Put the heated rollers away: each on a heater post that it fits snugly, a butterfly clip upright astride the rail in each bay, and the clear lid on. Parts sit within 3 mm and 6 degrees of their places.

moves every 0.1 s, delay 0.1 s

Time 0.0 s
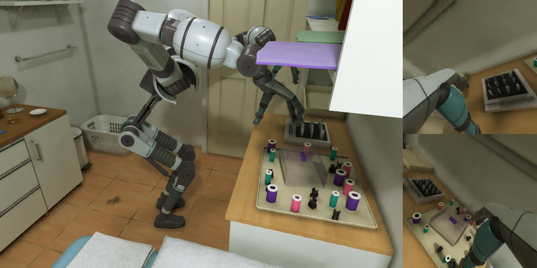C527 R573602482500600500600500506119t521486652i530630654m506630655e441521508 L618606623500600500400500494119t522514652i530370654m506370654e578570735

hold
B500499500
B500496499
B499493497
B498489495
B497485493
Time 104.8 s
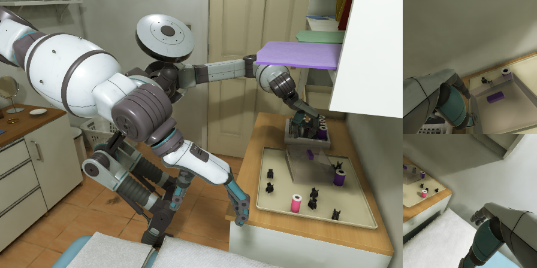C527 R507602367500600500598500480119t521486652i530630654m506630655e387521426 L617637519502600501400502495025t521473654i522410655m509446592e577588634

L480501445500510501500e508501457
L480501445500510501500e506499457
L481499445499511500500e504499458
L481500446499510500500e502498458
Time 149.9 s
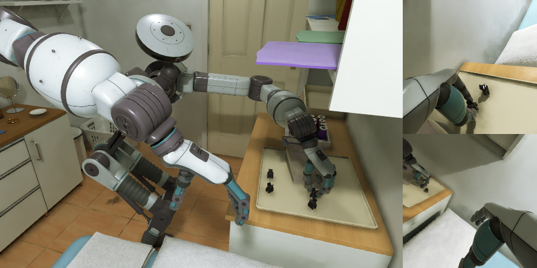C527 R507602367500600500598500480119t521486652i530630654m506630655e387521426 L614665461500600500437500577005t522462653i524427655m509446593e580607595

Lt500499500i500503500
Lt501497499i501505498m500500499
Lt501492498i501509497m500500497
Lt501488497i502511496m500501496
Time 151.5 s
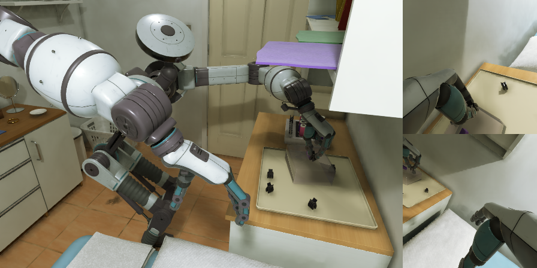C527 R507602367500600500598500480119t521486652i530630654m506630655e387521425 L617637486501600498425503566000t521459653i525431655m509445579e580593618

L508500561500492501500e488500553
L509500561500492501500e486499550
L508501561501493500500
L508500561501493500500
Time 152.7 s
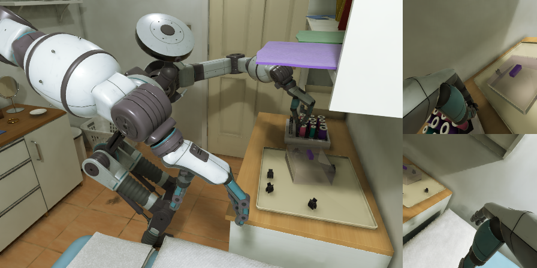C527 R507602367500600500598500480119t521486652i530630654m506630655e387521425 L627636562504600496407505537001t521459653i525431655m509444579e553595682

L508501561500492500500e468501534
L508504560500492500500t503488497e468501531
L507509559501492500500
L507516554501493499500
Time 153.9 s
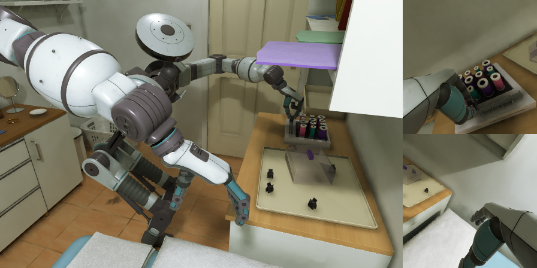C527 R507602367500600500598500480119t521486652i530630654m506630655e387521425 L632650604505600497402506518000t522459653i525431655m509444579e532600702

hold
L500500500
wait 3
L500504501500499497500
L499508501500499494500
L499512500500499494500
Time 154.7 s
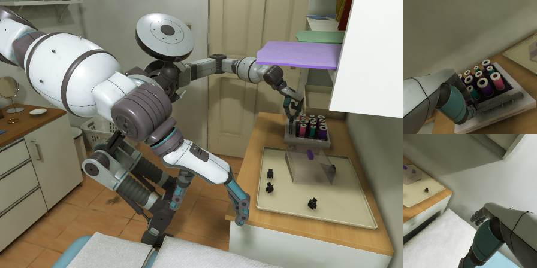C527 R507602367500600500598500480119t521486652i530630654m506630655e387521425 L632651604508600497402508517000t522459653i525431655m509444579e530601702

L500512500e498502501
L500513500
L501511500t502491498i501508498
L500509500t500497499i500503499
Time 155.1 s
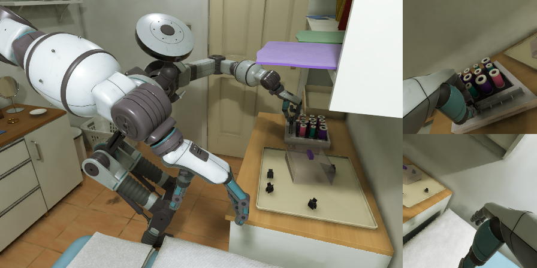C527 R507602367500600500598500480119t521486652i530630654m506630655e387521425 L632655604512599497402512516001t522459653i525431655m509444579e530602703

Lt500501500i500500499
Li500499500
Li500499500
L500501500499500497500t500501500i500499500
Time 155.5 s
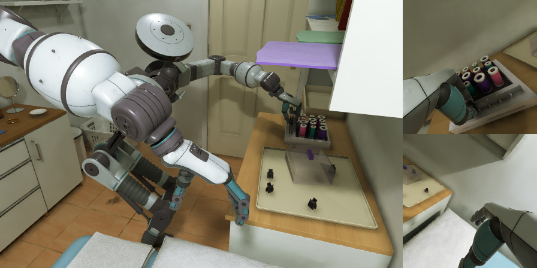C527 R507602367500600500598500480119t521486652i530630654m506630655e387521425 L632657604512599497402512517003t522460653i525429655m509444579e530602703

L499500500498500493500t500503500i500497500
Lt500507500i499491500m500501504
Lt500508500i498490500m500502508
Lt500504500i498494500m500503506
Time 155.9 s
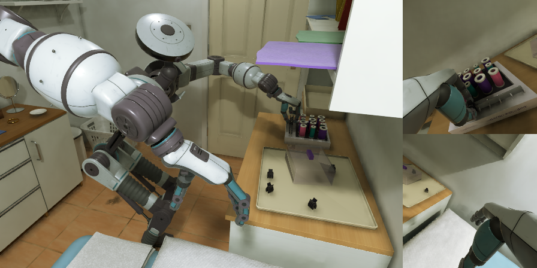C527 R507602367500600500598500480119t521486652i530630654m506630655e387521425 L632657605518598496403518516008t521464653i525426655m509444580e528603704

Lt500499500i499498500m500502505
Lt500497500m500501504
L500494500t500501500i500496500m500500503
L499483499m500500503
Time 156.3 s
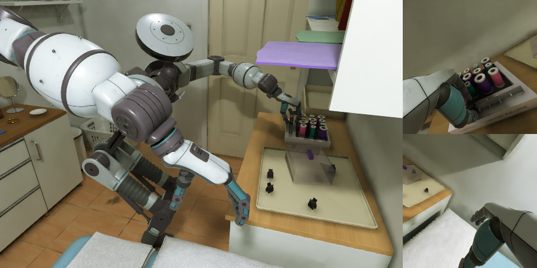C527 R507602367500600500598500480119t521486652i530630654m506630655e387521425 L632657604518598496403518516012t521466653i523419655m509448588e528603704

L496473490500502500500m500499502
L490467477500505501500m500499502e510489493
L484470463501507502500e516488490
L480477454501508502500m500499502e523491483
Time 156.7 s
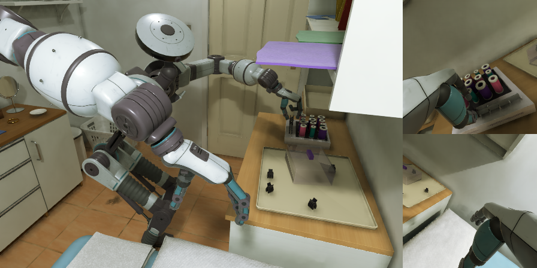C527 R507602367500600500598500480119t521486652i530630654m506630655e387521425 L629646598517598494404518520017t521468653i523415655m509447591e531599702

L478487449501508502500e526494480
L478491448500507502500
L478495448500507502500
L478498447501508502500
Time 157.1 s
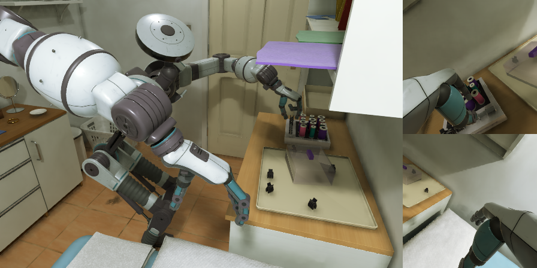C527 R507602367500600500598500480119t521486652i530630654m506630655e387521426 L622641581515599494406516529017t521468653i523415655m509446593e539598696

L478499447501508502500e530497471
L477499447501508502500e530495468
L477499448501508502500e529495467
L477501447501508502500e529497465
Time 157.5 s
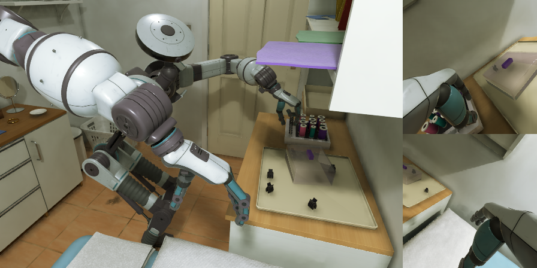C527 R507602367500600500598500480119t521486652i530630654m506630655e387521426 L612640559512599494409513539017t521468653i523415655m509446593e551597685

L478501447501508502500e529498462
L478500447501508502500e528498460
L477500447501507502500e527498458
L477499447500507502500e525498456
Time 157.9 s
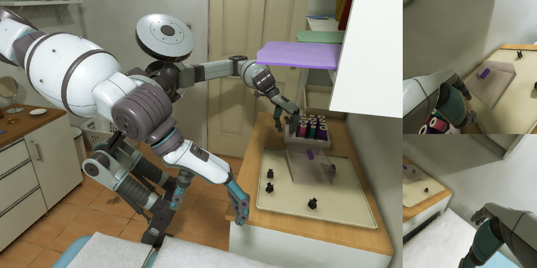C527 R507602367500600500598500480119t521486652i530630654m506630655e387521426 L602641536508600495414509551017t521468653i523415655m509446593e565596665

L477499447500508502500e523497455
L478499448501508501500e521496455
L478500447501508501500e520497451
L477501447501508501500e518498450
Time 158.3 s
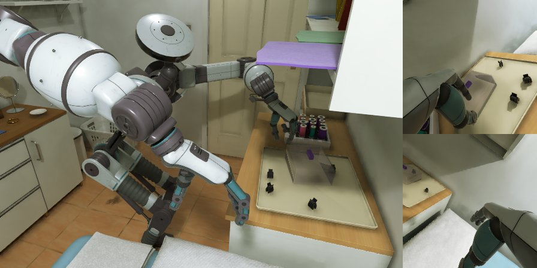C527 R507602367500600500598500480119t521486652i530630654m506630655e387521426 L594640517505600496419507558017t521468653i523415655m509446593e572594651

L477501447501508502500e516499449
L477500447501507501500e513497447
L478503448501507501500e511501449
L478506448501508501500e508500448
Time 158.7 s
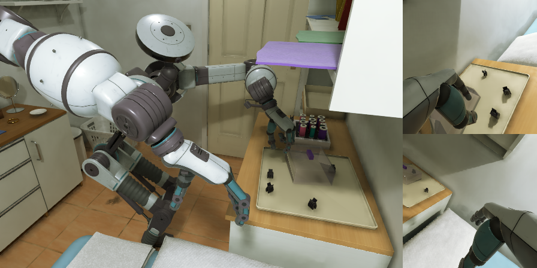C527 R507602367500600500598500480119t521486652i530630654m506630655e387521426 L584641495503600497426504567017t521468653i523415655m509446593e578594629

L478514450501508502500e506505450
L479519452500508501500e504510454
L483527462500506501500e502517464
L490531477500505501500e500519477
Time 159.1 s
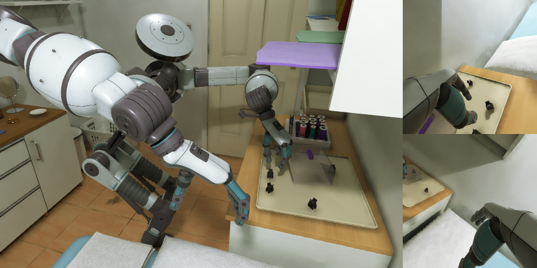C527 R507602367500600500598500480119t521486652i530630654m506630655e387521426 L575645475501600499433501575017t521468653i523415655m509446593e581595609

L497529490500503500500e500517492
L499524498e500515499
L500514500e500509501
hold
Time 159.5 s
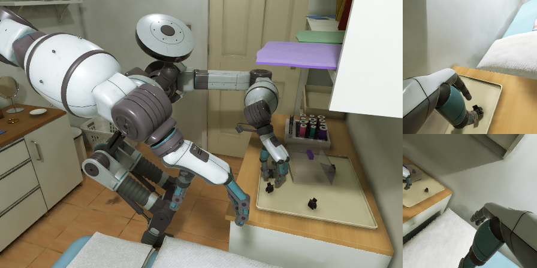C527 R507602367500600500598500480119t521486652i530630654m506630655e387521426 L573657469500600500437500578017t521468653i523415655m509446593e581601602

hold
hold
hold
hold
L500509501500501501500
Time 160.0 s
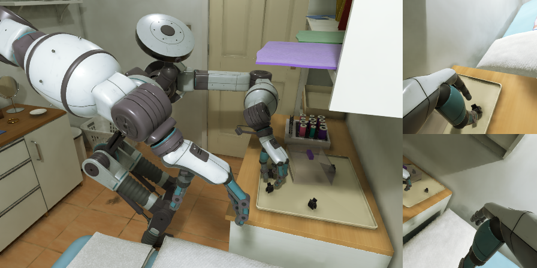C527 R507602367500600500598500480119t521486652i530630654m506630655e387521426 L573658469500600500437500578017t521468653i523415655m509446593e581602603

L500517501t500498500i500503500
L500520501t500495500i500506500
L501514500t500495500i500506500
L500508500t500495500i501506500
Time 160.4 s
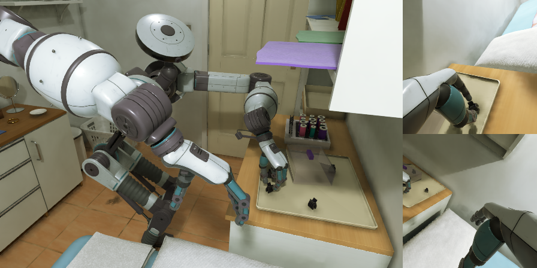C527 R507602367500600500598500480119t521486652i530630654m506630655e387521426 L573664469499600500438500578012t521465653i523419655m509446593e581606603

Lt500496500i501506500
Lt500496500i501506500
Lt500496500i501506500
Lt500495500i501506500
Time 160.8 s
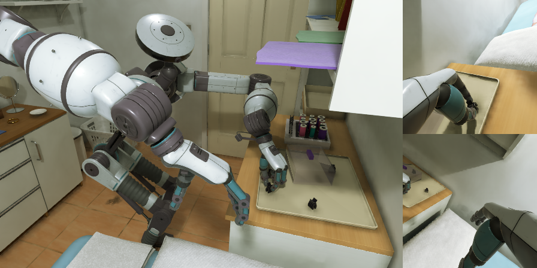C527 R507602367500600500598500480119t521486652i530630654m506630655e387521426 L573665469499600500438500578003t522460653i524427655m509446593e581607603

Lt500499500i500502500
Lt500495498i500506498m500500499
Lt501490497i501510496m500501496
Lt501488496i502512495
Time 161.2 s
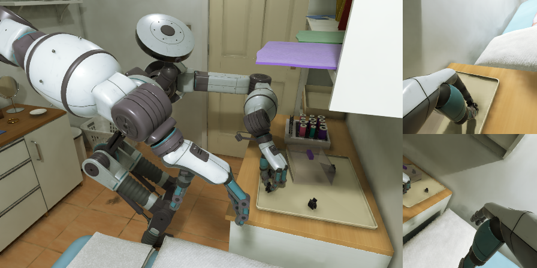C527 R507602367500600500598500480119t521486652i530630654m506630655e387521426 L573665469500600500438500578001t521459653i524429655m509446592e581607603

Li502511496m500500496
Lt501488497m500500496
L500493500i502511497m500500496
L500482500m500500496e501486500
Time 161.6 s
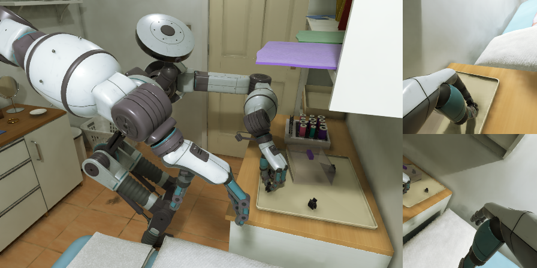C527 R507602367500600500598500480119t521486652i530630654m506630655e387521426 L573665469499600500438500578000t521457653i525430655m509446587e581607603

L503468507500497500500e501478505
L508458517500494500500m500500496e501474516
L513457531500492500500e499475527
L518465542500492500500t502489497m500499497e498481540
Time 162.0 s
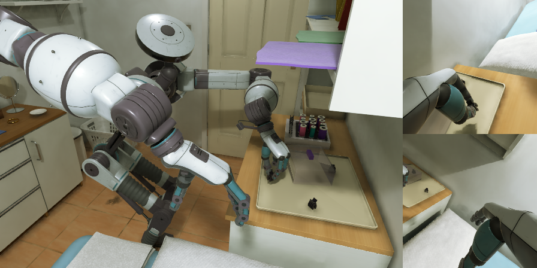C527 R507602367500600500598500480119t521486652i530630654m506630655e387521426 L575652473500600499434500575000t521457653i525430655m509446582e581600606

L522476550500492500500e495486547
L525486554500492500500e493493552
L525490555500492500500m500499498e490494553
L524496556500491500500e488499554
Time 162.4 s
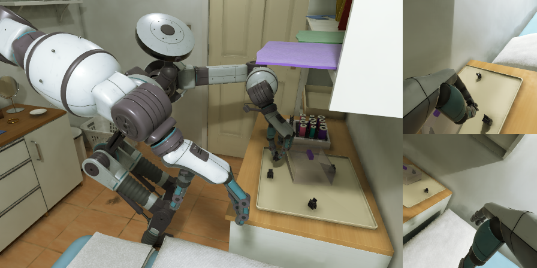C527 R507602367500600500598500480119t521486652i530630654m506630655e387521425 L584642493500600498426501567000t521458653i525430655m509445580e579594624

L525497556500491500500e486501552
L525500556500491500500e484503550
L525501556500492500500e481502550
L526499556500492500500e479501547
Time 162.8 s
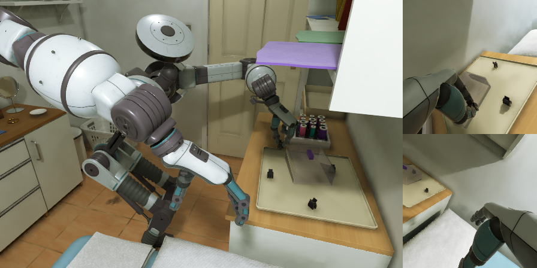C527 R507602367500600500598500480119t521486652i530630654m506630655e387522426 L595641518501600497417502556000t521458653i525430655m509444578e572595651

L525500556501492500500e477500547
L524501556500491500500e476501543
L525500555500491500500e475501542
L525500556500491500500e474502540
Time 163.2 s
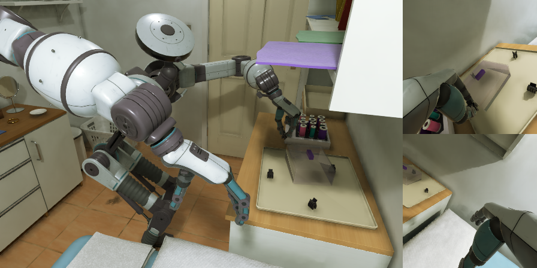C527 R507602367500600500598500480119t521486652i530630654m506630655e387521425 L605642541501600497411502546000t521458653i525430655m509444578e562595669

L525499556500492499500e473500536
L525500556500492499500e472502536
L525501555500492500500e473502532
L525501555500491500500e473501530
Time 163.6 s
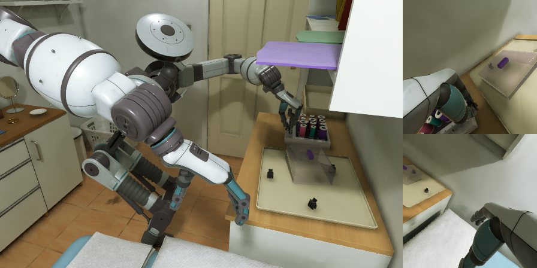C527 R507602367500600500598500480119t521486652i530630654m506630655e387521425 L614641561502600497407503537000t521458653i525430655m509444578e554596681

L525501556500491499500
L524503556501491499500
L523506553500492500500
L522510548500492500500e479504519
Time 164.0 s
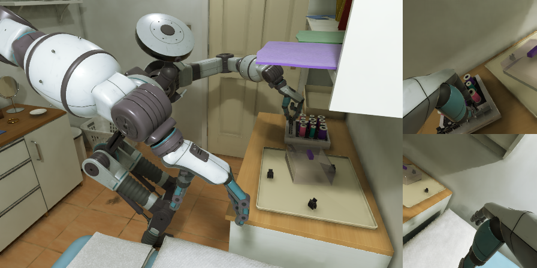C527 R507602367500600500598500480119t521486652i530630654m506630655e387521425 L625643586503600497403503524000t521458653i525430655m509444578e541598694

L517514537500494499500e484502513
L510515522
L504513509
L501512503
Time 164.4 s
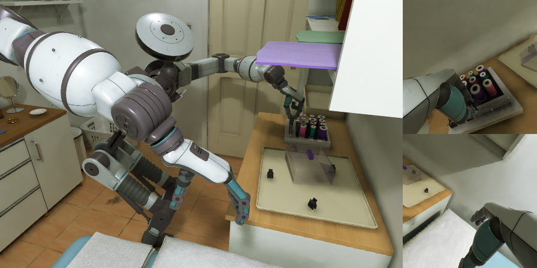C527 R507602367500600500598500480119t521486652i530630654m506630655e387521425 L630647596503600497402504519000t521458653i525430655m509444578e536598698

L500506500
hold
L500500500
Lt503489497
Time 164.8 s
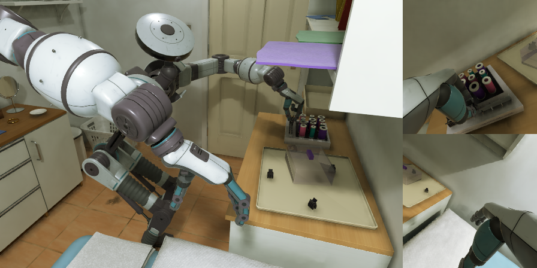C527 R507602367500600500598500480119t521486652i530630654m506630655e387521425 L630650597504600497402504519000t521458653i525430655m509444578e536599699

hold
hold
hold
hold
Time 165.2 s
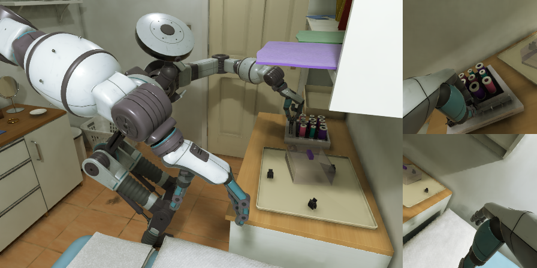C527 R507602367500600500598500480119t521486652i530630654m506630655e387521425 L630650597504600497402504519000t522458653i525430655m509444578e536599699

L499504500500499498500
L499508500500498496500
L499512500
L500512500
L500512500
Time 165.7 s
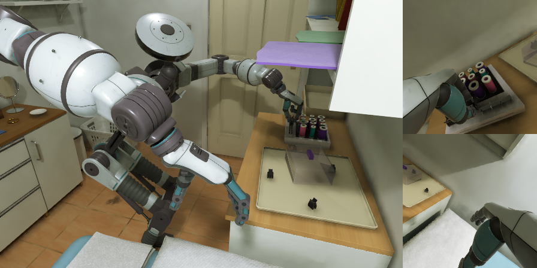C527 R507602367500600500598500480119t521486652i530630654m506630655e387521425 L630653597507600497402508517000t522458653i525430655m509444578e535601699

L500511500t502491497i501508497
L500509500t500497499i500503499
Lt500501500i500499500
hold
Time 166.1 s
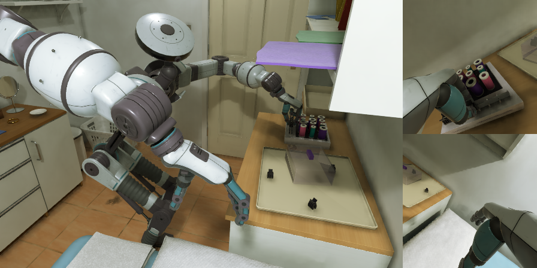C527 R507602367500600500598500480119t521486652i530630654m506630655e387521425 L630657597507600497402508517001t522459653i525430655m509444578e535602699

Li500499500
Lt500501500i500499500
Lt501503500i500497500
Lt500507500i499491500m500501503
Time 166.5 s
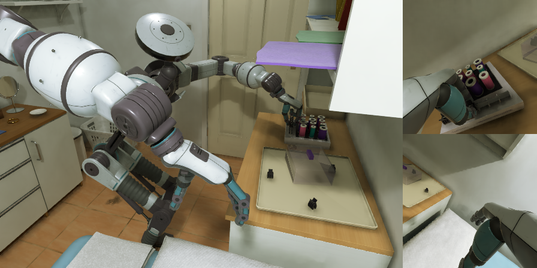C527 R507602367500600500598500480119t521486652i530630654m506630655e387521425 L630657597507600497402508517004t522461653i525427655m509444578e535602699

Lm500501505
Lt500503500m500500507
Lt499499500m500500508
Li499500500m500499505
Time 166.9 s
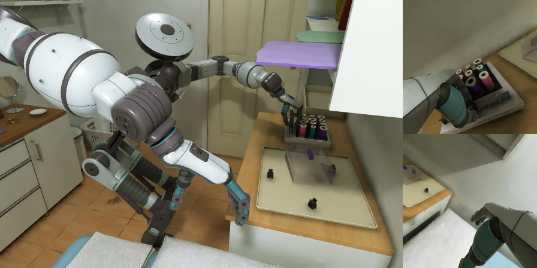C527 R507602367500600500598500480119t521486652i530630654m506630655e387521425 L630657597507600497402508517013t522466653i524419655m509445586e535602699

L500494499t500502500i499497500m499499504
L499484498500501500500t500503500m499500503
L496473491500505500500t500503500e503490498
L489467478500510500500m500500502e505487497
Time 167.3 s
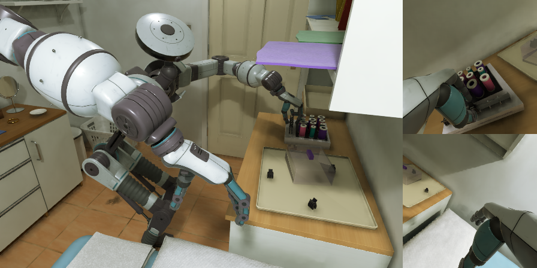C527 R507602367500600500598500480119t521486652i530630654m506630655e387521425 L629653596507600497402508518016t521467653i523417655m508445591e535602699

L483469464500515501500m500500502e511490492
L479476455501517501500m500501502e516491487
L477486451501517501500e519494484
L476491450500517501500e521494480
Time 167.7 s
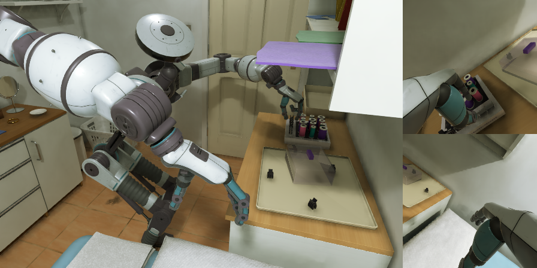C527 R507602367500600500598500480119t521486652i530630654m506630655e387521426 L622642582506600497408507538017t521468653i523416655m508446593e539598696

L475496449500517502500
L475498449500517502500
L476499449500517501500
L476500449501517501500e524497474
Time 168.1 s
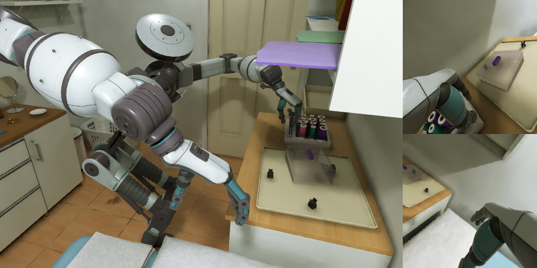C527 R507602367500600500598500480119t521486652i530630654m506630655e387521426 L611640559504600496421505561016t521468653i523416655m508446593e550597685

L475500448501517501500e525497471
L475500448500517501500e525497467
L475501449500517501500e524500467
L476500449500517501500e524499464
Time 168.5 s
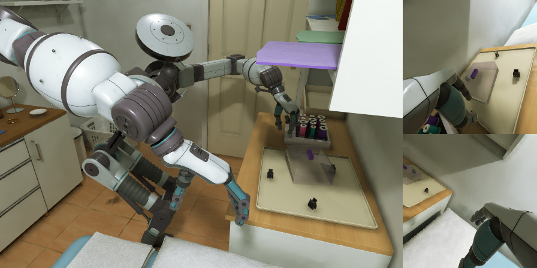C527 R507602367500600500598500480119t521486652i530630654m506630655e387521426 L602640540502600497435504576016t521468653i523416655m508446593e558596676

L475500449501517501500e524499462
L475499449501517501500e523499460
L475500449501517500500e522501458
L476501448500517500500e521503455
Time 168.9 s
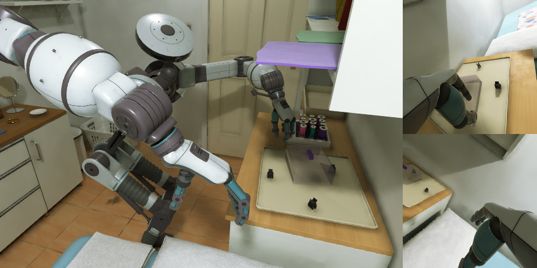C527 R507602367500600500598500480119t521486652i530630654m506630655e387521426 L591640517501600499457501590016t521468653i523416655m508446593e570595655

L475503449500517501500e519502454
L476504450500517501500e517502453
L479508456500515500500
L484514467500511500500
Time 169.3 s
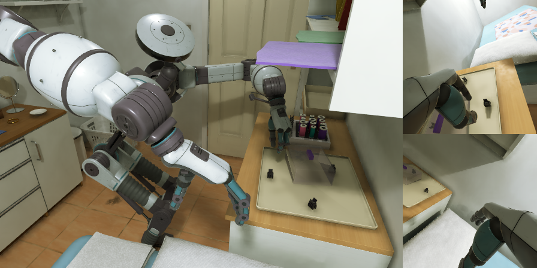C527 R507602367500600500598500480119t521486652i530630654m506630655e387521426 L582641499500600500477500597016t521468653i523416655m508446593e575595641

L491517480500506500500
L496517492
L499512499499501500500
L500506501
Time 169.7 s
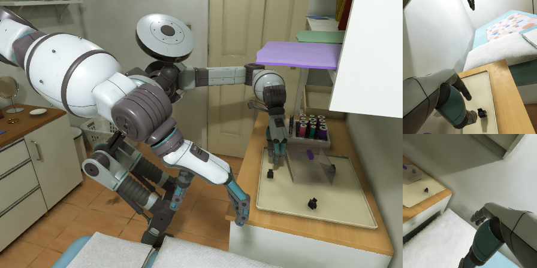C527 R507602367500600500598500480119t521486652i530630654m506630655e387521426 L579648492500600500485500599016t521468653i523416655m508446593e578599631

hold
hold
hold
hold
